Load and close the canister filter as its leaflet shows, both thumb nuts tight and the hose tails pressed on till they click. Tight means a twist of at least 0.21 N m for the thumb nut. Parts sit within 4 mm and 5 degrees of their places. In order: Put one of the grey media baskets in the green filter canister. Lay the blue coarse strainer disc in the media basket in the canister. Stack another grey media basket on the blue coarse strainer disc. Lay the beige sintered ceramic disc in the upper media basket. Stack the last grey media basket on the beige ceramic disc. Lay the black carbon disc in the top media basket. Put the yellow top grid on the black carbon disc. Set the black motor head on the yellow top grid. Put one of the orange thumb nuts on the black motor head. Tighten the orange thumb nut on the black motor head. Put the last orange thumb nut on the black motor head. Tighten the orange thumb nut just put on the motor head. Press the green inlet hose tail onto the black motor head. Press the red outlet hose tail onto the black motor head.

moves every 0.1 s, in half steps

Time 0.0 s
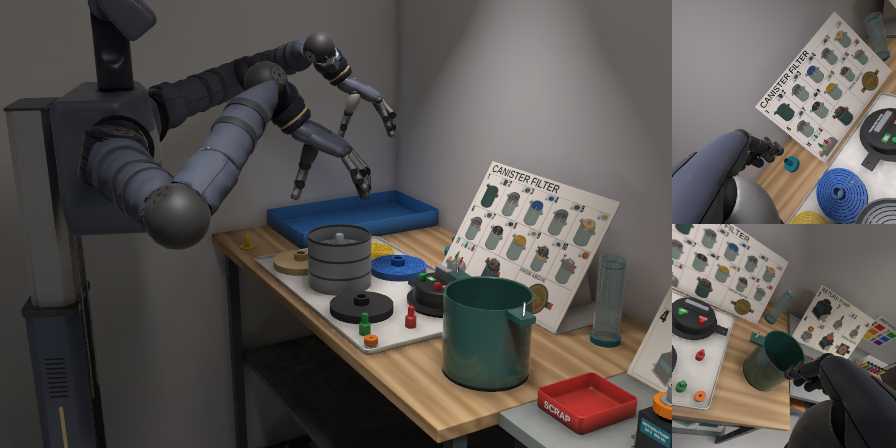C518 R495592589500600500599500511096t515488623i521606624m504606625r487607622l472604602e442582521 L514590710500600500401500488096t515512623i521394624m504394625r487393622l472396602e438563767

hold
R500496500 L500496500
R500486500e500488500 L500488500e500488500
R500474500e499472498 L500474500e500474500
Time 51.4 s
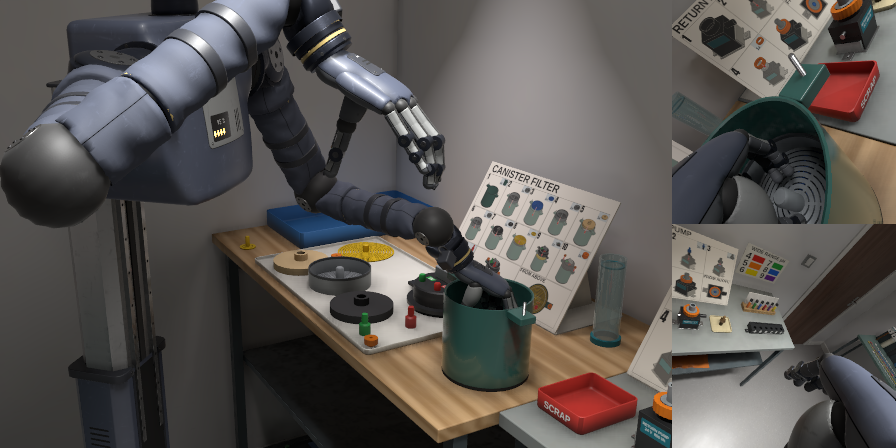C518 R512552467500600500595500470096t515488623i521606624m504606625r487607622l472604602e436542426 L567658586500600500400500507039t515481625i524427625m507426626r490459561l478460555e487607647

Lr500500502l500500502
Lr500500502
Lr500500502l501500502
Lr500500502
L500496500r500500502l500500502
L500482500
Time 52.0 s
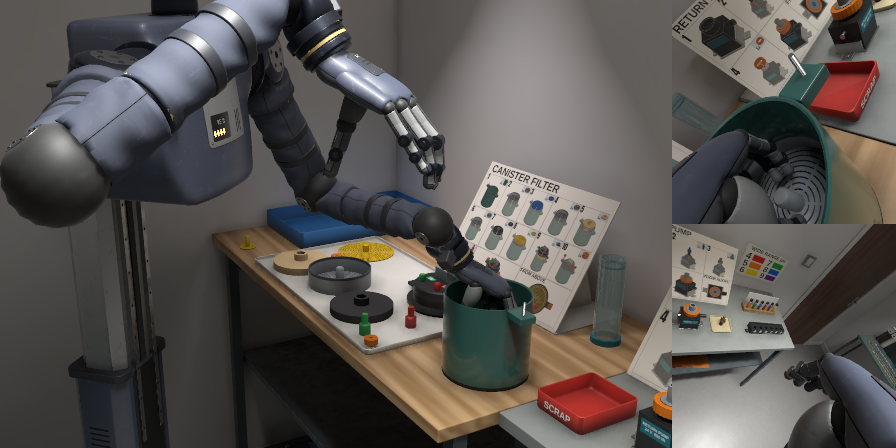C518 R512552467500600500595500470096t515488623i521606624m504606625r487607622l472604602e436542426 L567658586500600500400500507040t515481625i524426625m507426626r490459565l478460558e487607647

L501464502t500503500i500496500m500496500r500501501l500500501
L500442500r500501501l501501501
L498424504500498500500
L491412512500490500500
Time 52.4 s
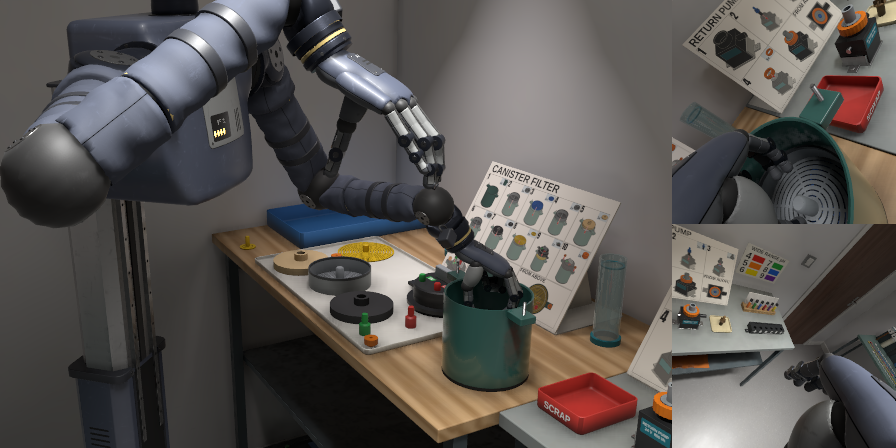C518 R512552467500600500595500470096t515488623i521606624m504606625r487607622l472604602e436542426 L567646587501600500400501506046t515484625i524422625m507422626r490460566l479461560e489606649

L483408526500480500500e511486514
L469416545500474500500
L458430563501472502500
L449448578500470503500
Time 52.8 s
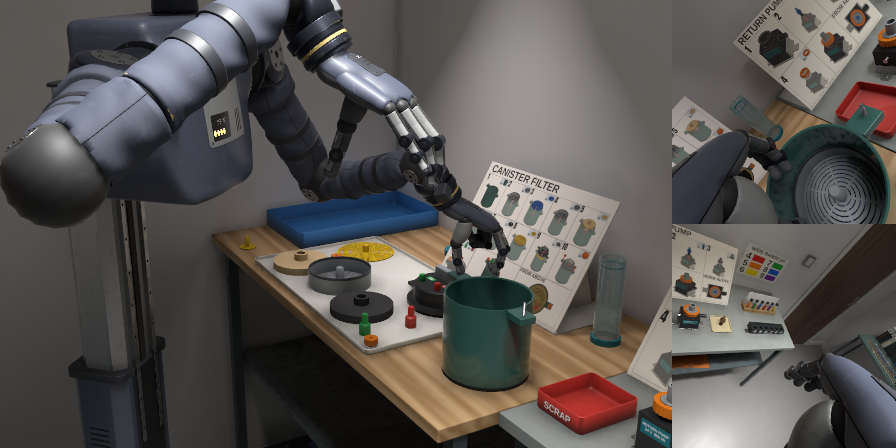C518 R512552466500600500595500470096t515488623i521606624m504606625r487607622l472604602e436542426 L561628596501600500401501488047t515484625i524422625m507422626r490460566l479461560e488603655

L444462587500466503500
L444476590501464502500
L444484590501464502500
L448490589501462502500
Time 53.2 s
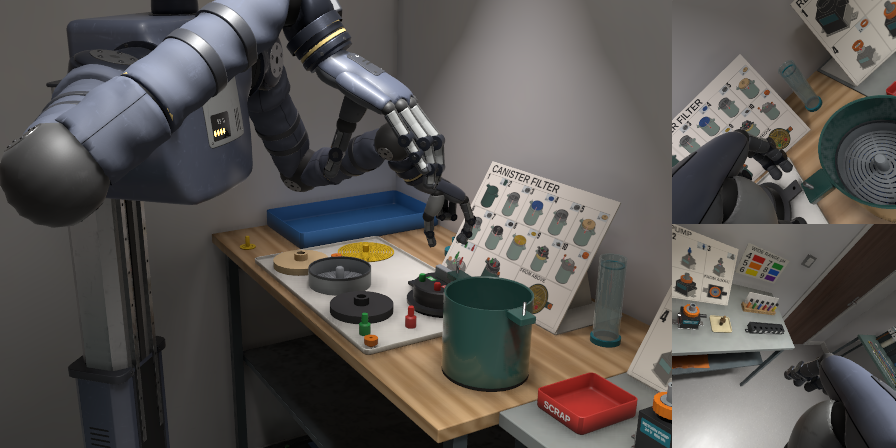C518 R512552467500600500595500470096t515488623i521606624m504606625r487607622l472604602e436542425 L549622615500600499407500463047t515484625i524422625m507422626r490460566l479461560e476600665

L451496590501462502500e438480541
L455500589500462500500e437478537
L458504586500462500500
L458506586501462502500
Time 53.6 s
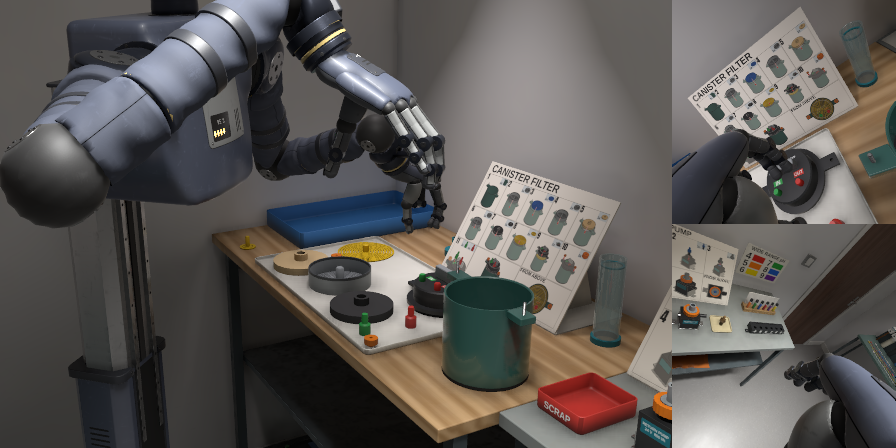C518 R512552467500600500595500470096t515488623i521606624m504606625r487607622l472604602e436542425 L539621633501600499421500439047t515484625i524422625m507422626r490460566l479461560e462596672

L458508586501462502500
L454510584503462500500
L450512582503462500500
L448512582501462502500e428490496
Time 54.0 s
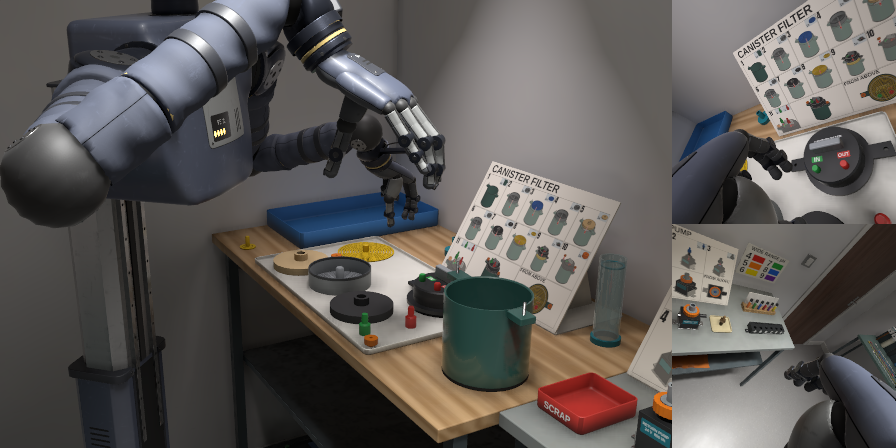C518 R512552467500600500595500470096t515488623i521606624m504606625r487607622l472604602e436542426 L529623652501600499441500419047t515484625i524422625m507422626r490460566l479461560e446594673

L442514581501462502500e427486491
L439516578501464502500e426488484
L437518575502462499500e429492477
L437520572502462499500e436494474
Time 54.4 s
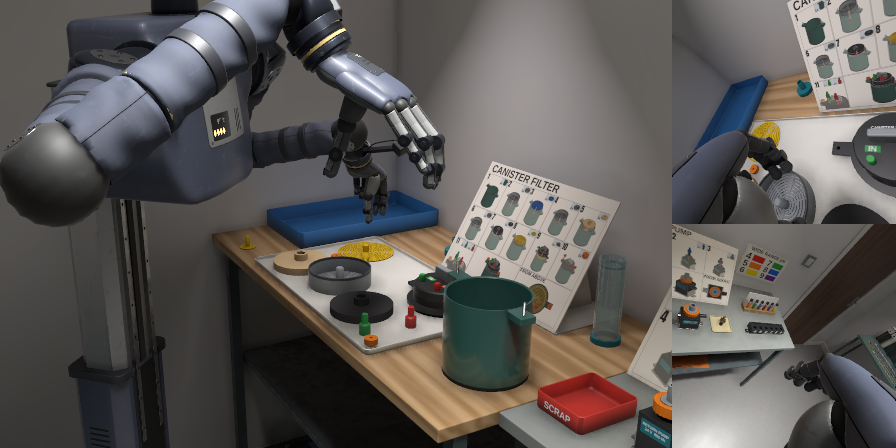C518 R512552467500600500595500470096t515488623i521606624m504606625r487607622l472604602e436542425 L515627669500600499467500406047t515484625i524422625m507422626r490460566l479461560e430592669

L438520570501464502500e445494472
L439522571501464502500e453494473
L441526574501462502500e460496475
L444528577500462500500e470500478
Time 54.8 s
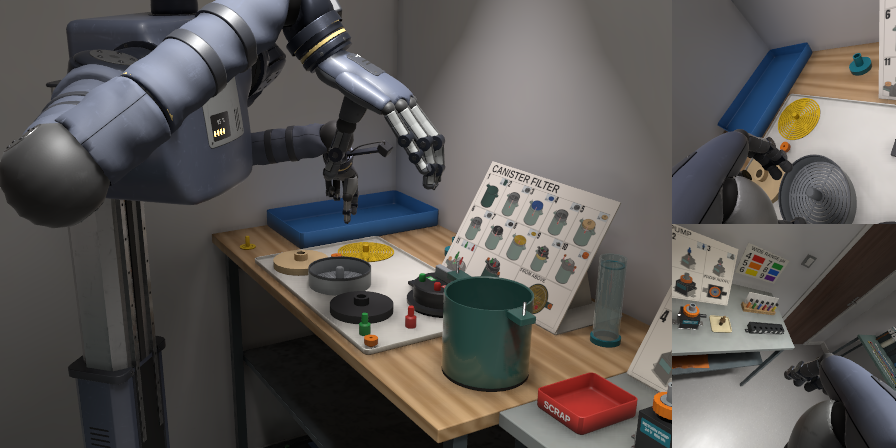C518 R512552467500600500595500470096t515488623i521606624m504606625r487607622l472604602e436542425 L502631685500600500494500400047t515484625i524422625m507422626r490460566l479461560e419590663

L446530581500462500500e477502480
L446532583501464502500e485504484
L446536583501464502500e492504486
L446540583502464499500e497506490
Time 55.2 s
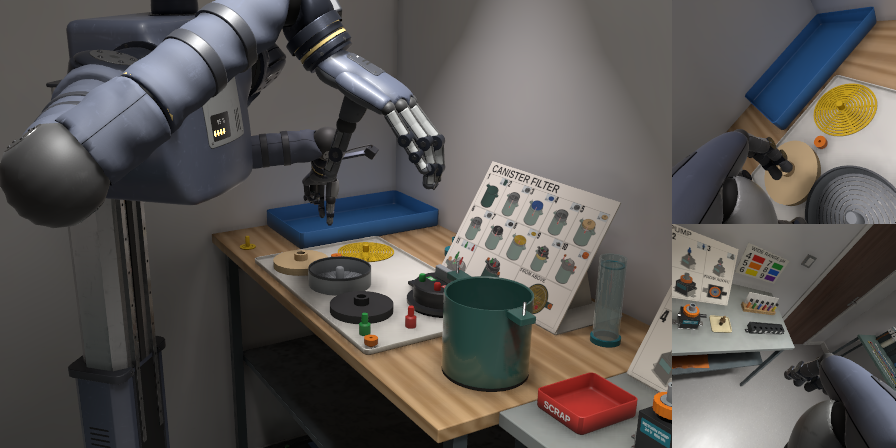C518 R512552467500600500595500470096t515488623i521606624m504606625r487607622l472604602e436542426 L490639703500600499522499402047t515484625i524422625m507422626r490460566l479461560e416591660

L446542583502466499500e503506495
L448548579501470502500e509508498
L451554574501472502500e516510500
L460556562501476502500e520514502
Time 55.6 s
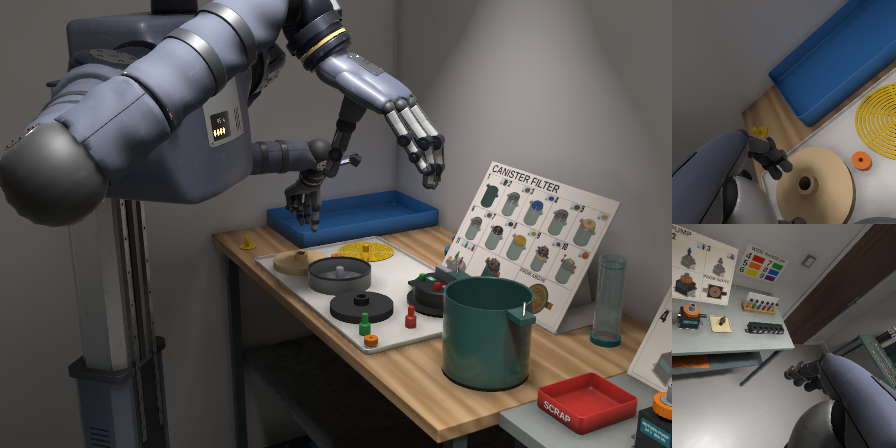C518 R512552467500600500595500470096t515488623i521606624m504606625r487607622l472604602e436542426 L478649720500600499545499410047t515484625i524422625m507422626r490460566l479461560e418593659

L470554546500482500500e520514502
L484542525502488499500e516512500
L495528509503492500500
L498514501
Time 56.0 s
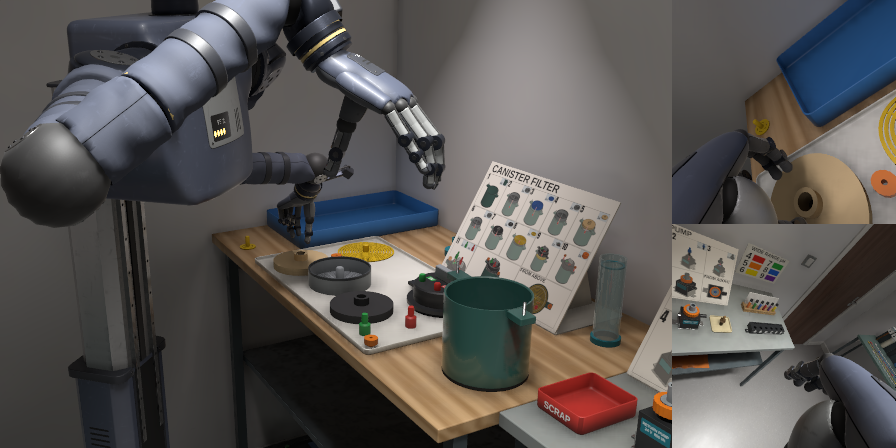C518 R512552467500600500595500470096t515488623i521606624m504606625r487607622l472604602e436542426 L474659727500600500554500416047t515484625i524422625m507422626r490460566l479461560e421595659

hold
hold
hold
L500514500
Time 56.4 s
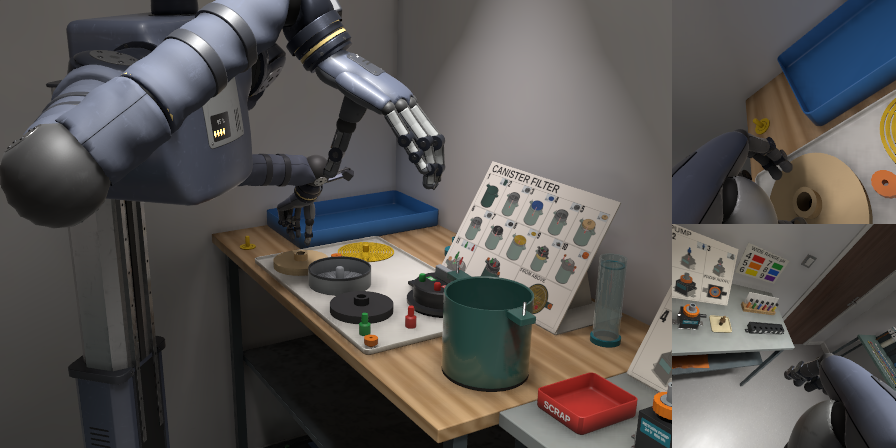C518 R512552467500600500595500470096t515488623i521606624m504606625r487607622l472604602e436542426 L473660727500600500554500416047t515484625i524422625m507422626r490460566l479461560e422596659

L500528500
L502540499
L502544499t500494500i500504500m500505500
L500536500i500505500m500506500
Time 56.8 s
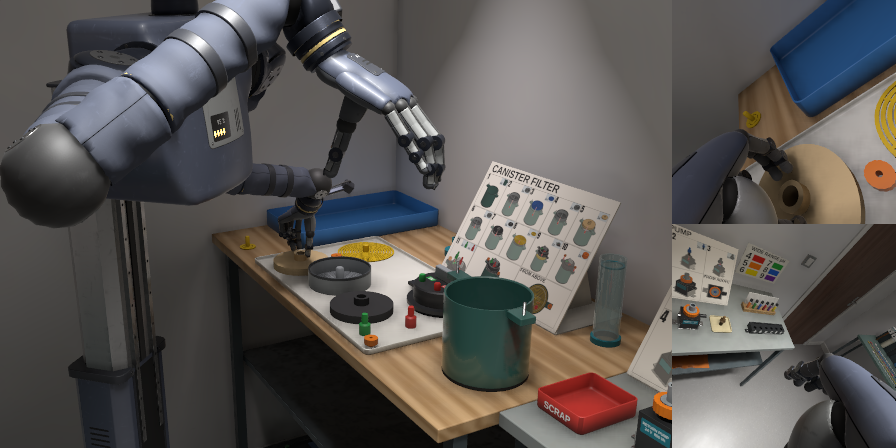C518 R512552467500600500595500470096t515488623i521606624m504606625r487607622l472604602e436542426 L474668726500600500554500416041t515481625i524424625m507425626r490460566l479461560e424598658

L500524500t500494500i500505500m500506500
L500512500t500495500i500505500m500506500
Lt500496500i500505500m500506500
Lt500496500i500505500m500506500
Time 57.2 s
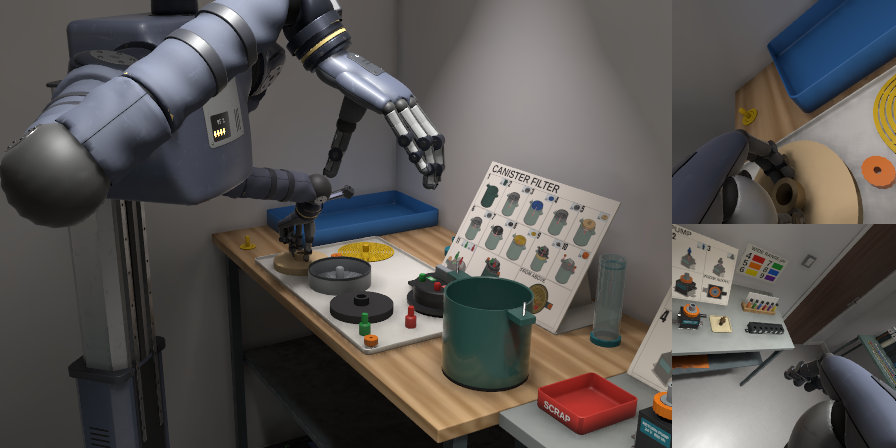C518 R512552467500600500595500470096t515488623i521606624m504606625r487607622l472604602e436542426 L474671726500600500554500416030t515476625i524431625m507431626r490460566l479461560e425599657

Lt500500499i500505500m500500499
Li500505500
Lt500498500i500501500m500503499
Lt501491499i499502499m499506499r500500499l500500499
Lt501486497i499504498m499508498r500500497l501500497
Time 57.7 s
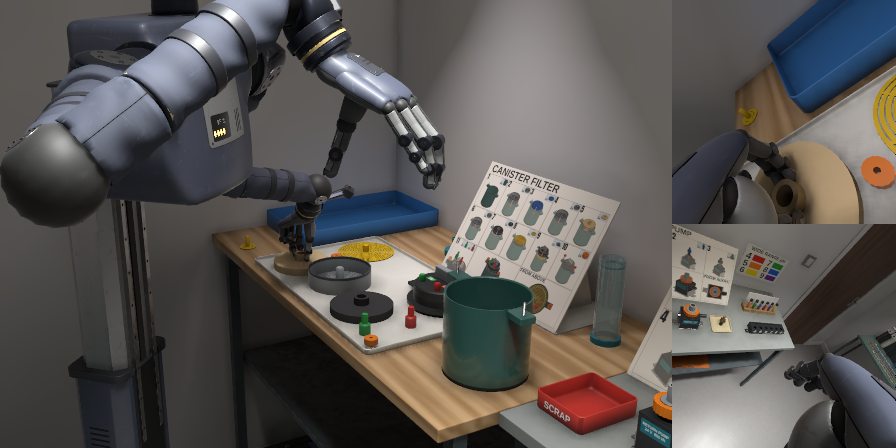C518 R512552467500600500595500470096t515488623i521606624m504606625r487607622l472604602e436542426 L474671727500600500554500416029t515476625i524434625m507432626r490460566l479461560e425599657

hold
Lt501487497r500500497l501499497
L500496500i499505499r500500497l501500497
L500482500r500500497l500500498
